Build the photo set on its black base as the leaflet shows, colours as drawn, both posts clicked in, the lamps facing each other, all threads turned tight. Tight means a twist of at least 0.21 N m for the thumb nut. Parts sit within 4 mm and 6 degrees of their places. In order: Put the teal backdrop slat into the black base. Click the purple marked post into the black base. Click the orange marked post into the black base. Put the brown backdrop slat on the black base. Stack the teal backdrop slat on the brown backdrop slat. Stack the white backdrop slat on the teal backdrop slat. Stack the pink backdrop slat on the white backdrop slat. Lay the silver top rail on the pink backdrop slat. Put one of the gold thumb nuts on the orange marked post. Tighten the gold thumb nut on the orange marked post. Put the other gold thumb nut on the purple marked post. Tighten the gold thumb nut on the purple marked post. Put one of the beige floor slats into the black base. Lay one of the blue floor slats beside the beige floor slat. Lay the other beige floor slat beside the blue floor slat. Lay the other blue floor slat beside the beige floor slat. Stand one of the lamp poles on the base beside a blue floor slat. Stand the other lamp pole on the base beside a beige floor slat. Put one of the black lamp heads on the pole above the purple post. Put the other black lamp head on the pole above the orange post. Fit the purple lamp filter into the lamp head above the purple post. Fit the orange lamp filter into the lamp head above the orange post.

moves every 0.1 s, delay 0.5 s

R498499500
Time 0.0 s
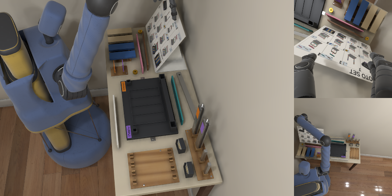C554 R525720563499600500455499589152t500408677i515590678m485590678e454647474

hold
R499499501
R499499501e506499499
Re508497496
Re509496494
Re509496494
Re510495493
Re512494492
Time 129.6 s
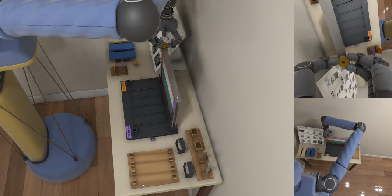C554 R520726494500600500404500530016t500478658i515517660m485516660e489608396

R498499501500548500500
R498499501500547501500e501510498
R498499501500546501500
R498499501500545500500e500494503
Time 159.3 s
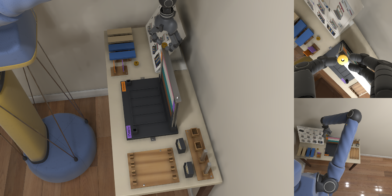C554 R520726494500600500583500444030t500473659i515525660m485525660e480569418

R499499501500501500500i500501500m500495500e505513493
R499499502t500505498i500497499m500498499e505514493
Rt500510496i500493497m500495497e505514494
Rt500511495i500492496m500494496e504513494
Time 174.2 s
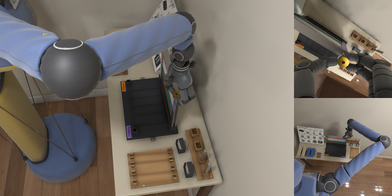C554 R528722416500600500560500420019t500477658i515519660m485519660e457597344

R499503501
R498503501
R498502501
R498498501
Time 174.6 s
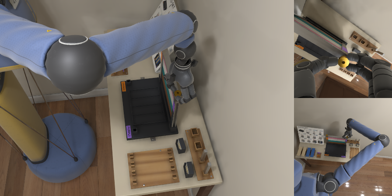C554 R530723417499600499560500420019t500477658i515519660m485519660e459596347

hold
hold
hold
hold
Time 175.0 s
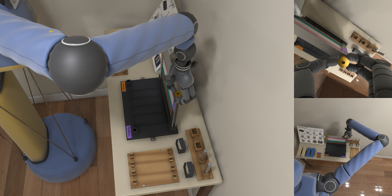C554 R530725418499600499560500420019t500477658i515519660m485519659e460597347

hold
R497494499
R495490498
R491491495
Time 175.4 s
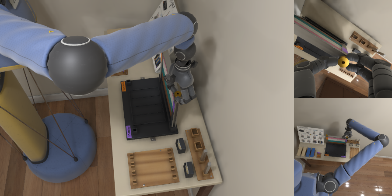C554 R530725418499600499560500420019t500477658i515519660m485519659e460597347

R488495493
R491498495
R496498499500500501500
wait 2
R499498502
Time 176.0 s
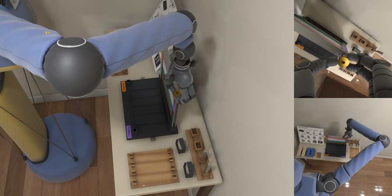C554 R528722416500600499560500420019t500477658i515519660m485519659e457597345

R500499502
R502499503
R503499504
R503499505
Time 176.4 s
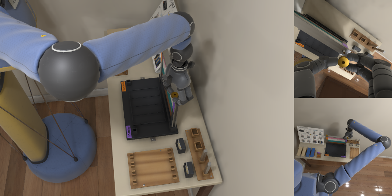C554 R526722415499600500560500420019t500477658i515519660m485519659e456597344

R503499505
R503499504
R503499504
R502500504
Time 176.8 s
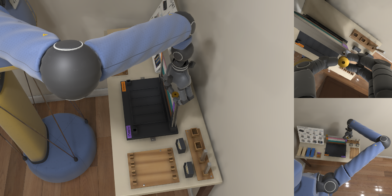C554 R527722416499600499560500420019t500477658i515519660m485519659e457597344

R500502503
R499503501
R499502500
R499502501
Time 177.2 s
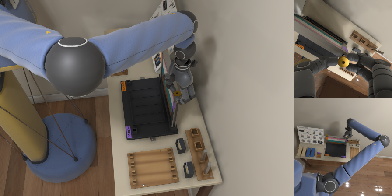C554 R529723417499600499560500420019t500477658i515519660m485519659e459597346

R498502501
R498498501
hold
hold
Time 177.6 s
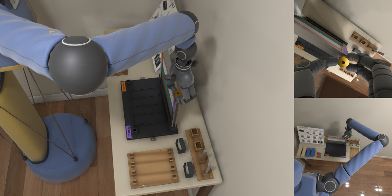C554 R530724418499600499560500420019t500477658i515519660m485519659e460598347

hold
hold
hold
R497494500
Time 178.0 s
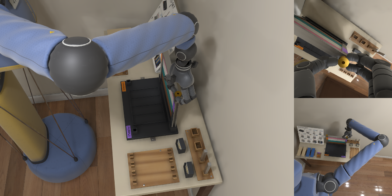C554 R530725418499600499560500420019t500477658i515519660m485519659e460598347

R495490498
R491491495
R488495494
R491498496499500500500
hold
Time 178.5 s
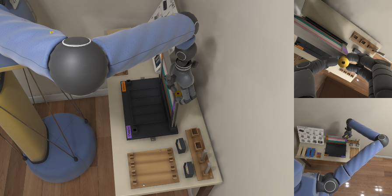C554 R530725418499600499560500420019t500477658i515519660m485519659e460598347

hold
hold
R500499502
R501499503
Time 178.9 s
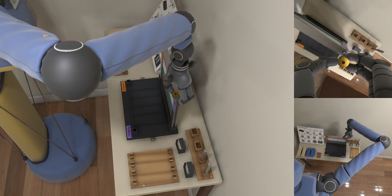C554 R527722416499600499560500420019t500477658i515519660m485519659e457598344

R503499504
R503499505
R503499505
R503499505
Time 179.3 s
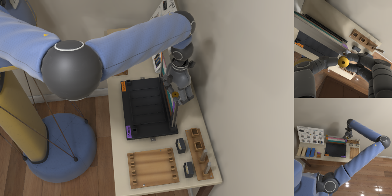C554 R527722415499600499560500420019t500477658i515519660m485519659e457597344

R502500504
R500502503501500500500
R499503501
R499502500
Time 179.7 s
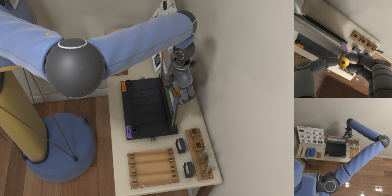C554 R528723417499600499560500420019t500477658i515519660m485519659e458597346

R499502501
R498503501
R499498501
R498497501
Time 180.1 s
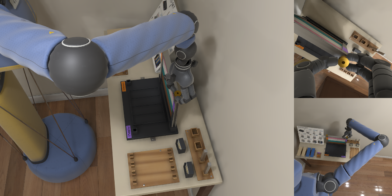C554 R530724418498600499560500420019t500477658i515519660m485519659e460598347

hold
R498498501
hold
hold
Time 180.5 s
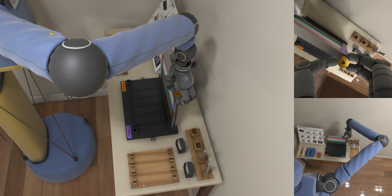C554 R530725418498600499560501420019t500477658i515519660m485519659e460599347

R498494501
R498490501
R495491499
R492495496
R490497494
R491498495
